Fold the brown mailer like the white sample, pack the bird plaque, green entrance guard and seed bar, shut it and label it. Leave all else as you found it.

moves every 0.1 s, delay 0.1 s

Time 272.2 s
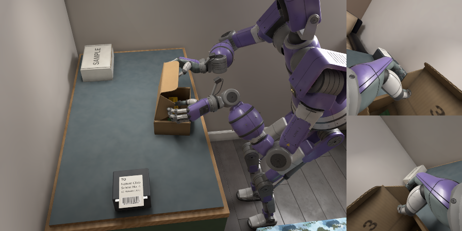C543 R499691522424528441436490576029t515524624i521568625m504569625r487570621e576697599 L501692466410526536539509592029t516476624i521432625m504431625r488430622e602724432

R500487504502493495500i500501500m500500501 L495487495500505494500
R501492503501496496500m500501500 L497492497500503496500i500499500
Rm500501500
hold
hold
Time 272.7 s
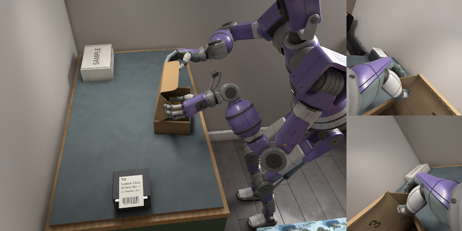C543 R500685523433536435428494570030t515524624i521569625m504569625r487570621e575688605 L499686464417535543547504588029t516476624i521431625m504431625r488430622e595719427

R500500500
R499500501501499500500t500503500i500497500m500496500r500497500e500494503 L500500500500501500500t499497500i500503500m500504500r500504500
R498499503501496500500t500504500i500496500m500495500r500496500 L497499498500506499500t499496500i500504500m500505500r500505500
R496498506501494499500t500504500i500496500m500495500r500496500 L495499495499511499500t500496500i500505500m500505500r500505500
R496497507501493499500t500504500i500496500m500495500r500496500 L494498494499512499500t500496500i500505500m500499500r500505500
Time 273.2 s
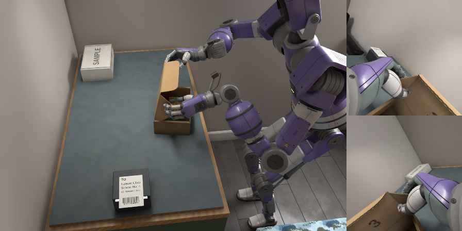C543 R499685524436537433426493567024t515527624i521566625m504565625r487567621e576686606 L498686464420536548552504585023t515473624i521434625m504434625r488434622e595718425

R496496507500493499500t500504500i500496500m500495500r500496500 L494498494499512499500t500496500i500505500r500505500
R496497507500493499500i500496500m500495500r500496500 L494498495499512499500i500505500r500506500
R496497507501494499500t499504500i500496500m500495500r500496500 L495498496500511500500t500496500i500505500r500506500
Rt499504500i500495500m500495500r500496500 L497499497500506500500t500496500i500505500r500506500
R500500501500499500500t500504500i500495500m500495500r500496500 Lt500496500i500506500r500506500
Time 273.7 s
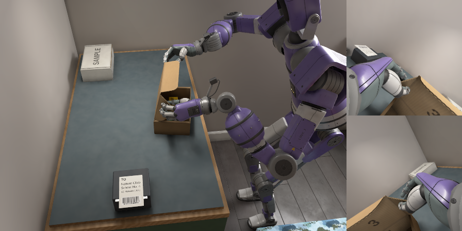C543 R497684528445539426418494558011t515533624i521560625m504557625r487561621e580679613 L496685462432537563569505572015t515467624i521442626m504433625r488443622e596713414

Rt500504500i500495500m500495500r500496500 L500500500t500496500i500506500r500506500
Rt500504500i500495500m500495500r500496500 Lt500496500i500501500
Ri500495500m500499500r500496500 Lt500496500
R501501499500502500500t500502499i500499499m500498499r500493500 L500500501500499500500t500499500i500504499m500501500r500498499e499500499
R505502496499506500500t501507497i500498498m500497498r500493500 L502501504500495500500t500494498i500507498m500502499e497504507
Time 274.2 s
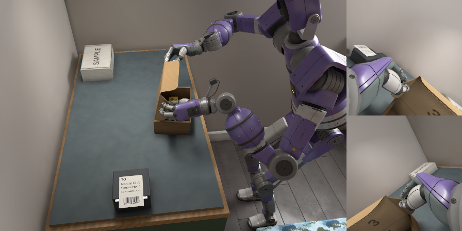C543 R498684528445539426418494557002t515536625i521553626m504553626r487555621e581678613 L496685462432537563569505572009t515462625i521445626m504433625r488448622e596712413

R508502492499511500500t501512496i499496498m500495498r501498500 L503501506501491500500t501490496i499509497m500504499
R509502491499513500500t501514496r501498499 L504501507501490500500t501488496i499509497r500500499
R509502491499513500500m501496498r501498499 L504501507501490501500t501489496i499511496m500503499r500501500
R507502491499512500500i500495498m501495497 L503501507501491501500
R505501491499510500500t501511496i500494497e484516476 L501501508501492500500t501491497r500501500
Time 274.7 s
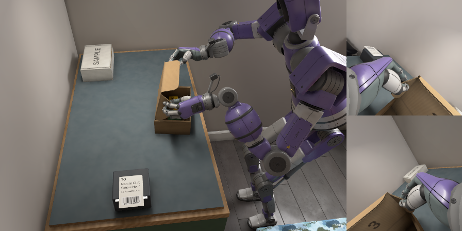C543 R501685524431538438432495573000t515538624i520553625m504553626r488552622e575687605 L497686464422536551556504582003t515460624i521446626m504437624r488447621e595716420

R504501491499509500500e485513477 L500501508500493500500r500502499
R504501490499510500500e485514474 L501500507500494500500
R503501489499510500500 L501500505
R502501488499510500500 L500500503501499500500
R501501488500510500500e490518466 L500500503
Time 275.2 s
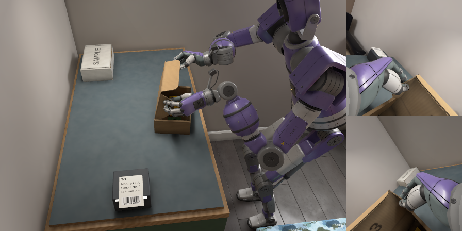C543 R503685521420536452447496585000t516538624i521554625m504552625r488550621e567695592 L497686465417536543547504588004t516460624i522445626m504438624r488449621e592718428

R501501488500509500500e493520465 L500500503500500500500
R501501488499507500500e496516470 L500500504
R500500488499505500500t498511496i500493498m500495498e497512475
R498500488500504500500e498509478
R499501489500503500500e498508481 L500501504
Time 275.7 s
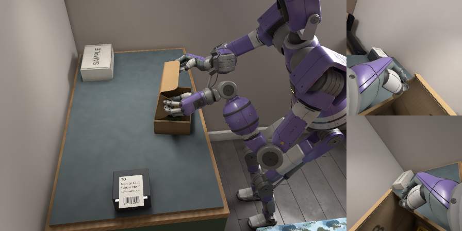C543 R503685517414536465461497592001t517538624i521555625m504553626r488550621e564703576 L497686466417536542546503589004t516460624i522444627m504438624r488449621e592718430

R499501492e499505489 Lt499492497
hold
Rt497510496i499490496
hold
L500500505500500500500
R500501496e503503498 L501501506500496500500
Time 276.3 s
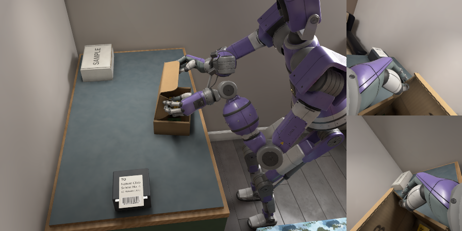C543 R503685515412536468464496593002t517538624i520556625m503554626r488550621e563705571 L497686466416536542546503589004t516459624i522443627m504438624r488449621e592719430

Re505506497 L501501507500493500500t499494497i498516494
R500502496 L501501507500491500500e493500515
R501502496500498501500e507508497 L502502506500492501500e493499508
R504505496500498502500t497510497e511511498 L504504504500496502500e501501501
R507507496500498503500e513512500 L507506503500500503500e508504497
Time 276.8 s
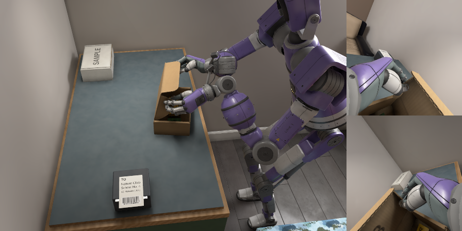C543 R504685515412535468464496593002t516538624i520556625m504554626r488550621e565708570 L498686467411535530533504594005t516460623i520443627m504438624r488449621e590719435

R508508495500498504500e513511501 L508507502501501503500
R508509495500498504500e514511501 L508508502501501503500
R507510496501498503500e515511501 L507509502500501504500
R507511496501498503500e515511502 L507510502500501504500
R506511496500498504500e515510502 L507511502500501504500
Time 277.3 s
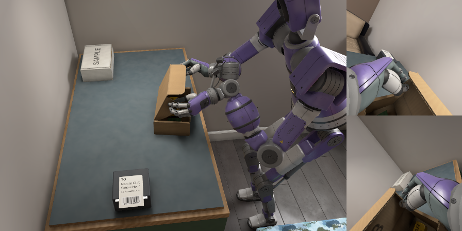C543 R508689515410529468465494593002t515538624i520556625m504554626r488550621e572714570 L502689466409529528531505595005t515461623i520444627m504438624r488449621e595721433

R505510496500498503500e514509502 L506510502500501503500
R502507496
hold
R499502497501498500500
Lt499493498
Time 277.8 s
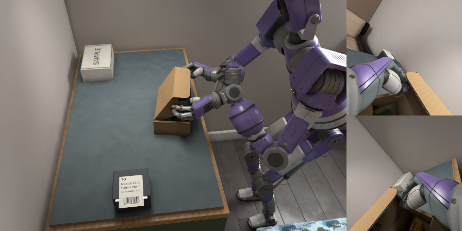C543 R510692515409525468465492593002t514537624i520556625m504553626r488550621e578717570 L505691466407524528531507595005t516461623i520444627m504438624r488449621e600723432

hold
R499503497 L500504503500501500500
R501507497500499501500e508504500 L502507503500501501500
R503511497500499503500e514507501 L503510502500501502500
R504513497500498503500e516508502 L504511503500501503500
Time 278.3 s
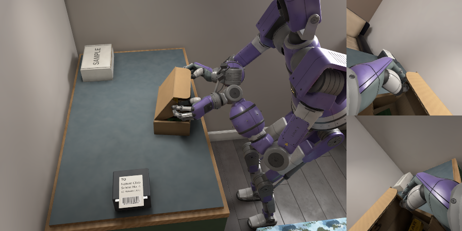C543 R511692515408524468465491593002t514537624i520556625m504553626r488550621e579718571 L505692466407523528531507595005t515461624i520444627m504438624r488449621e601723431

R503513497500498503500e514507503 L504511503499501503500
R503513497501498503500 L504511503499501503500
R502512497501498503500 L504510503500501503500
R502512497501498502500 L503510503500502503500
R502511497500499502500 L502509503500502502500
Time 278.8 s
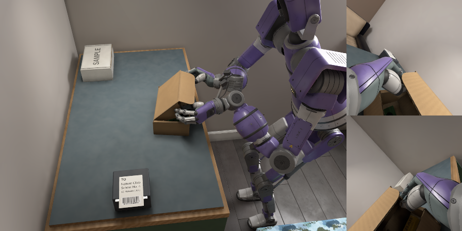C543 R513698515407517467465489593002t514537624i520556625m504553626r488550621e586721573 L508696466406517528530509595006t515462624i520444627m504438624r488449621e607725430

R501507497500499501500 L501506503500501501500
hold
R499502498t501510496i500489496m501496498
hold
Lt499494498i500510497
R499501498 Lt500499499i500502499
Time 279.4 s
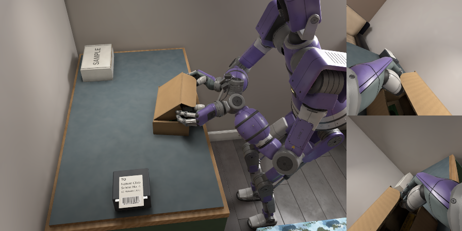C543 R514700515407515468466488593002t514537624i521556625m504553626r488550621e588721573 L509698466405515529530510595006t515462624i520444627m504438624r488449621e610725429

R499501499 L500501503t500501500i500499500m500499500r500499500
L501501502t500502500m500498500r500498500
R499501499 L503501501t500503500i500500499m500497500r500497500
R499501500 L510500499500500500500t500503500i499500499m500497500r500497500
L517498495t500508500i499495498m500493500r500490501
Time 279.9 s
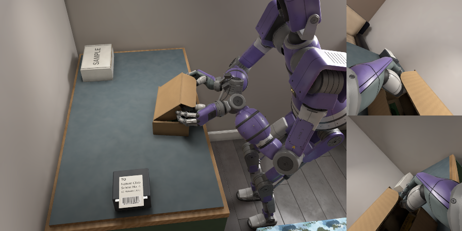C543 R514700515407515467465488593001t514537624i522554625m504552625r488550621e588721574 L510699467406515529531510595012t515464624i520438627m504435624r488446620e610725429

L521496487t500513501i500487497m500487501r500488500e517497483
L519493479498501499500t500517500i501481496m500483501r500485501e516492473
L510491474493505497500t500518500i501481498m500482501r500483501e510483461
Rt502510497i499490496m500497499 L499490475486511493500t500515500i501488501m500486501r500481501e500473451
L488490483478517489500i501496501m500493500e487463446
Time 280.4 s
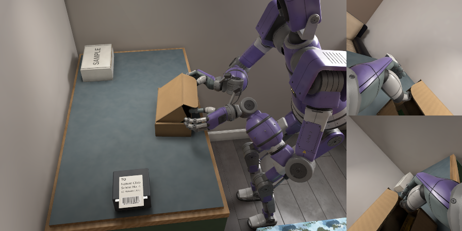C543 R514700515407515467465488593000t514538624i522554625m504552625r488550621e588721574 L518696457408520533536515592055t515485624i520416624m504414625r488425622e618722417

L482490492473521486500i500500501m500499500e477453447
L483486496470523484500m500503500e473443451
L489481497469524483500m500504500e474437457
L499477498469524484500m500504500e479437465
R500501500 L506477501470523484500
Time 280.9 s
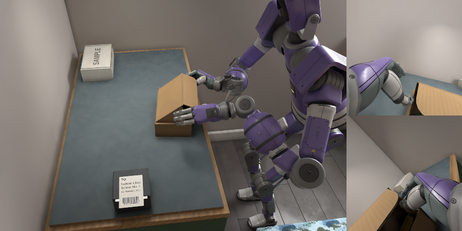C543 R514700515407515467465488593000t515537624i522553624m504552625r488550621e588721574 L512689454435563543574540554063t515492624i521414625m504413625r488415622e606696391

L510479504470523484500
L509482505470524484500
L504484505471524484500
L499486505473522485500
L497490504479517488500
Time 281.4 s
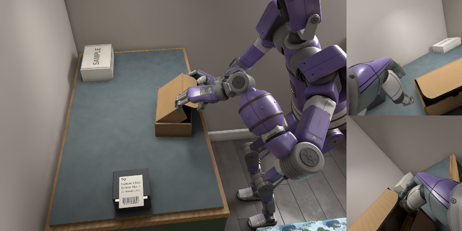C543 R514700515407515467465488593000t515537624i522553624m504552625r488550621e588721574 L517680455473595517596528495062t515492624i521414625m504414625r488415622e594673385

L498494502487511493500
L500497501493505497500
L500499500
L500500500500500500500
hold
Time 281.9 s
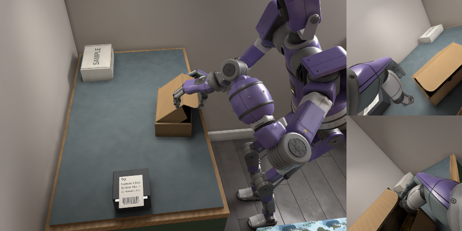C543 R514700515407515467465488593000t515537624i522553624m504552625r488550621e588721574 L517678455483599503596517478062t515492624i521414625m504414625r488415622e584667390

Rt502510497m500498499 L499500503500499499500
L498500513500497496500
L497500526499495491500
L496500543498492485500
L495500553498491482500e448482554
L495503552498491483500e458474551
